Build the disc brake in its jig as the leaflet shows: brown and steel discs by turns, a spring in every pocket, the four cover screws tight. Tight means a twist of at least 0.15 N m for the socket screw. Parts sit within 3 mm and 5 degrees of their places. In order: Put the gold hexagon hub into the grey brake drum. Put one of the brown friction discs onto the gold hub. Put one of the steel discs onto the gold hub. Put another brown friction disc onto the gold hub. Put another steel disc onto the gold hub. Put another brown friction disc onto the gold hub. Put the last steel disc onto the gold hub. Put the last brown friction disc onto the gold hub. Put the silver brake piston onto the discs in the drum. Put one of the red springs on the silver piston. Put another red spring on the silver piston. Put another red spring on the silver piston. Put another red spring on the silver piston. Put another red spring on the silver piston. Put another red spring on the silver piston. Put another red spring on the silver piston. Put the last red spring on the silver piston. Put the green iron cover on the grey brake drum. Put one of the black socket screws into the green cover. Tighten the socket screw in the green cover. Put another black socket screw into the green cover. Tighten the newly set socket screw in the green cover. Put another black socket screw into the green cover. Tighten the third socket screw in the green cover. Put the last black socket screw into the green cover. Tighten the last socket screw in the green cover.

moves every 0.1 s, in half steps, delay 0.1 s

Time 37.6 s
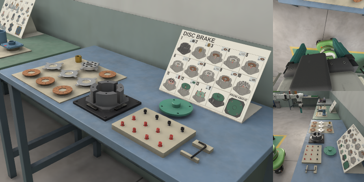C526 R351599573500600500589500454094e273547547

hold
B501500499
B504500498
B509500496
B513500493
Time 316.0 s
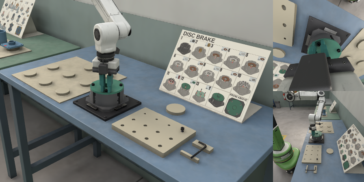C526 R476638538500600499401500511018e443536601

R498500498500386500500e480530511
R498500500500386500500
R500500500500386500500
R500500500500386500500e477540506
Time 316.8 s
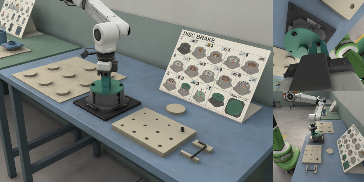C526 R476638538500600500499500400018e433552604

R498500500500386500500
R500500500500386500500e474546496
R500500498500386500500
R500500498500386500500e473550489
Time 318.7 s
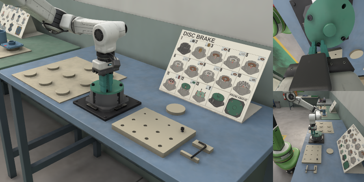C526 R476638538500600500575500566018e417582597

hold
hold
hold
R500500498500508500500
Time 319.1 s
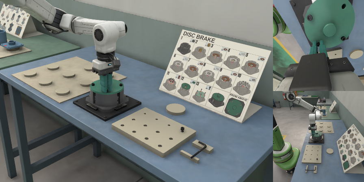C526 R476638538500600500575500566011e417582597

R500502498500546500500e514472513
R500502498500588500500
R500502500500610500500e528444523
R498502500500614500500
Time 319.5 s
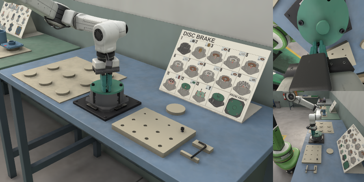C526 R476638538500600500596500528011e420577599

R498502500500614500500e530444515
R498502500500616500500
R498502500500616500500e531446507
R498502500502614500500
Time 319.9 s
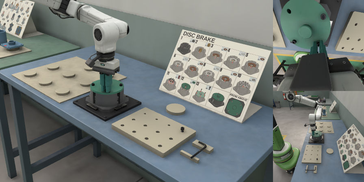C526 R476638538500600499585500447011e426565603

R498502500502614500500e530452503
R498502500500614500500
R498502500500614500500e529452499
R498502500500614500500
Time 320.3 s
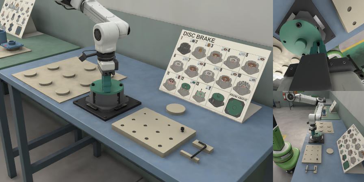C526 R476638538500600499518499402011e431555604

R498502500502614500500
R498502500502614500500e530456493
R498502500500614500500
R498502502500614500500
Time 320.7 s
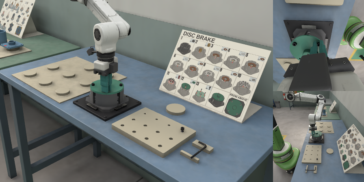C526 R476638538500600500439500421011e437545603

R500502502502614500500e524466490
R500502502502614500500
R500502500500614500500e525466486
R500502500500614500500
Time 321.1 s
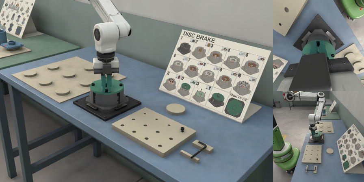C526 R476638538500600500400500492011e442538601

R500502500500616498500e522466488
R500502500500616498500
R500502500500606500500
R500502500500590500500e517480487
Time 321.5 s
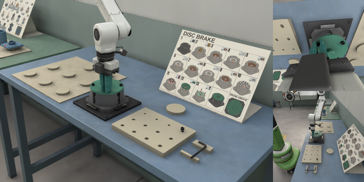C526 R476638538500600500427500568012e446531599

R500502500500574500500
R500502500500558500500
R500502500500542500500
R500502500500526500500
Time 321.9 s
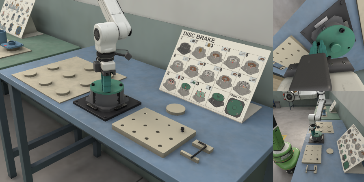C526 R476638538500600500467500595012e449527597

R500502500500514500500
hold
hold
R500502500500500500514
R500502500500500500510
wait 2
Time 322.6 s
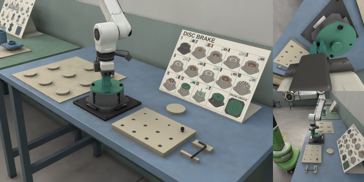C526 R476638538500600500476500597012e449526596

hold
hold
R500496498
R507480495500488500500
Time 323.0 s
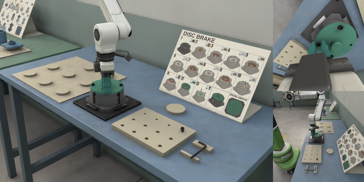C526 R476638538500600500476500597022e449527596

R516466489500472500500
R537468476500442500500e517490487
R555476465500412500500e531506475
R564486460500398500500e538514470
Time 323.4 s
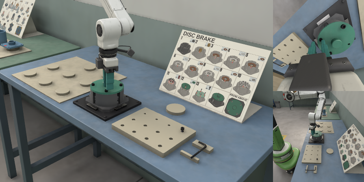C526 R480633536500600500455500589022e450525595

R562490460500396500500e538518468
R564494460500396500500e539520464
R562498460500396500500e539524460
R564498460500396500500e540520458
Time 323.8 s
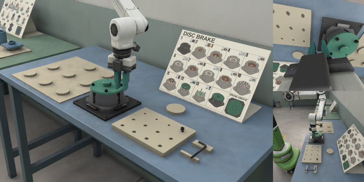C526 R493630528500600500406500534022e458528588

R564498460500396500500e538516458
R564500460500396500500e537516454
R562500460502396498500
R564496460502396498500
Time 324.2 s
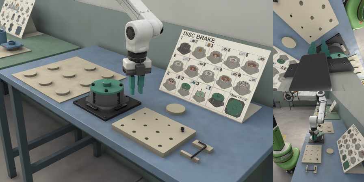C526 R507631519499600500409499459022e467532579

R564500460500396500500e533518449
R564502460498396500500e532512447
R562500460500396498500e530512444
R562502460500396498500e528516442
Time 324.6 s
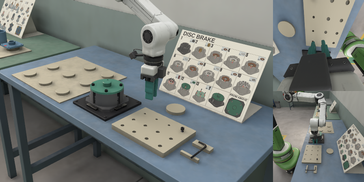C526 R521630511499600500462499407022e474536568

R562510460500396500500e530522434
R564514460500396500500e526526431
R564524460500396498500e523534427
R564538460500396498500e518544418
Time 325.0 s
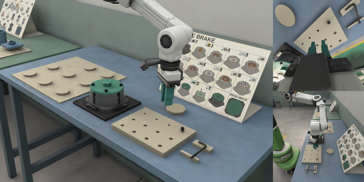C526 R534632502499600500537500407022e480540554

R559554462500402498500e514554409
R544570471500428498500e504564418
R525576484500456498500e498564433
R511560494500478498500
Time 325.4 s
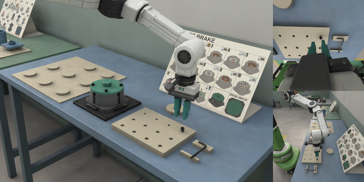C526 R546643495499600500587501451022e483552536

R504536499
R502518502
R500510500
hold
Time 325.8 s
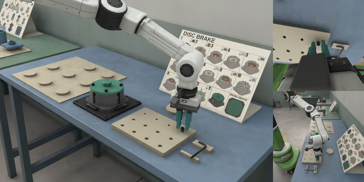C526 R548652494500600500592500460022e482559530

R500502500
hold
hold
hold
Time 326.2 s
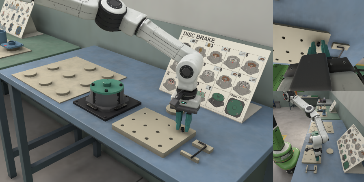C526 R548653494500600500591500460022e482559529

R498498500500500500478
hold
hold
hold
R500500500
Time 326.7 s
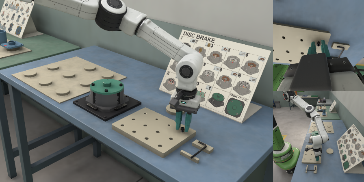C526 R548653494500600500591500460018e482559530

hold
hold
hold
R498490500
R498470500
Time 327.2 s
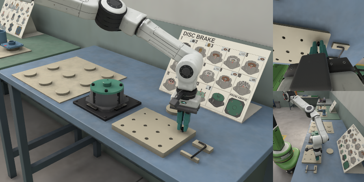C526 R548653494500600500591500460012e482559530

R497442504
R490418510500496500500
R477412524500490502500e502426569
R460418542500482502500e491422588
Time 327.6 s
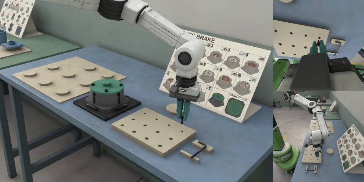C526 R546639495501600500592499461012e483551537

R443434557500474502500e481430598
R433450568500470502500e470436600
R426468574500468502500
R423480578500466502500
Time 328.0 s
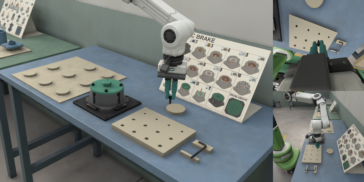C526 R534627508501600500598499479012e480536556

R423490578500464502500
R423496578500464502500e450466579
R423500578500464502500e446468574
R423500578500464502500e441470573
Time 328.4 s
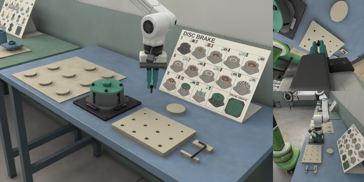C526 R518625524500600500600500505012e469528575

R423500578500466500500e437474568
R423498578500466500500e434472564
R423498578500466502500e430476561
R423500578500466502500e427474556
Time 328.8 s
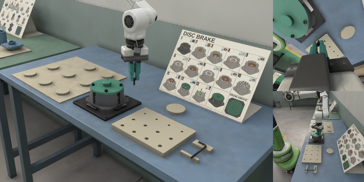C526 R502625541500600500595500530012e456522590

R423502578500466500500
R424500576500466500500
R426504576500466502500e421482543
R428514573500468502500e424492538
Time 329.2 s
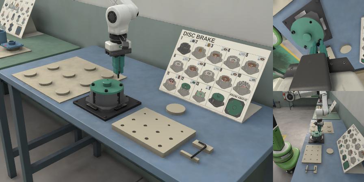C526 R485625557500600500585500553012e439517602

R446522555500476500500e431520535
R470526529500486500500e455540525
R490522508502494500500
R498514502
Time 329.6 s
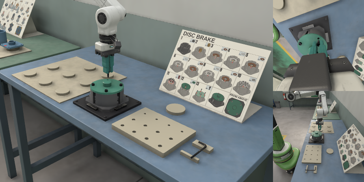C526 R476630567500600499576500565012e426520609

R498508500
R500504500
hold
hold
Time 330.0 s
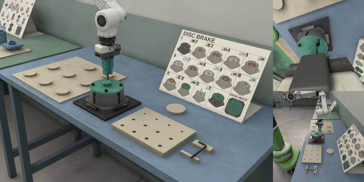C526 R476631567500600500575500566012e426522609

hold
R500506502
R500512502e493524505
R500518500e486538508
R500520500e489538506
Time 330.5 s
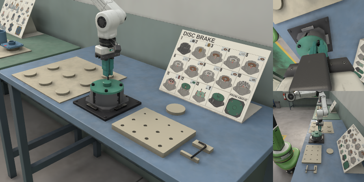C526 R476633567500600500576500566012e425524609

R500520500e491532505
R500514500e493524505
R498510500
hold
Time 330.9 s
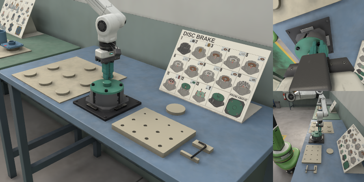C526 R476637567500600500576500566012e423531610

hold
R500504500500546500500
R500504500500592500500e511492496
R500504500500614500500
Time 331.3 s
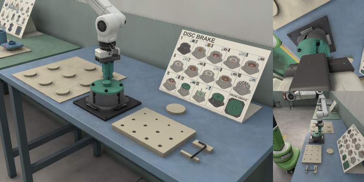C526 R476637567500600500588500548012e423531610

R500504500500616500500e511488496
R500504500500616500500e511486496
R500504500500616500500e511486496
R500504500500614500500e513490494
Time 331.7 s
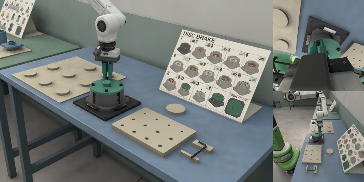C526 R476637567500600500594500467012e425528610

R502504500500614500500
R502504500500616500500e511488496
R502504500500616500500e500506500
R502504500500616500500
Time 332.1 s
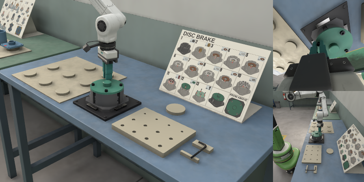C526 R476637567500600500538500408012e427526609

R500504500500616498500
R500504500500616498500
R500504500500616500500e507496497
R500504498500616500500e513490494
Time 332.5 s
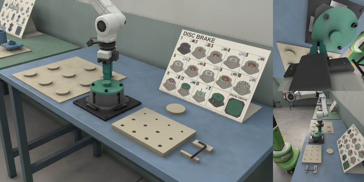C526 R476637567500600500457500410012e426527609

R500504498500616500500e502502500
R500504498500616500500e491518505
R500504500500614500500
R500504500500614500500e502500498
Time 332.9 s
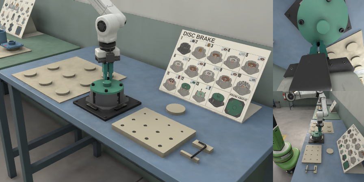C526 R476637567500600500404500471012e426527609

R500504500500616500500e509492495
R500502498500616500500e511486496
R500504498500616500500e502504500
R500504500500616500500e489514506
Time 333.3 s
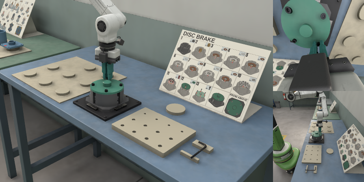C526 R476637567500600500415500552012e427525609

R500502500498614500500
R500502500500614500500
R500502500500608500500e507492497
R500502500500568500500
